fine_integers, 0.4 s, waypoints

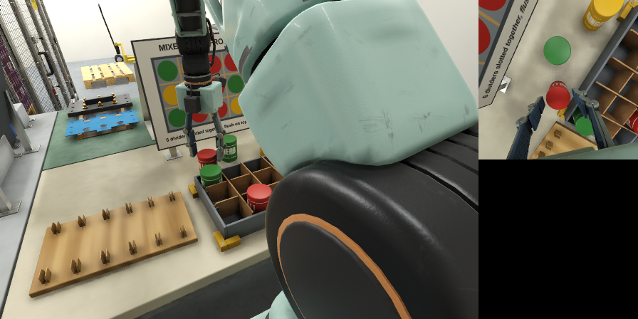R 586 -61 80, 0 0 -100, -70 -72 0, 68. Base. Camera -16 109 436, 78 -34 -53, -42 -91 -4
58642,-6071,8004,29103,-11815,16,6761,0,0,0

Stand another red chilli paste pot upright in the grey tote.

58643,-6077,7613,29098,-11906,25,6757,14,29,0
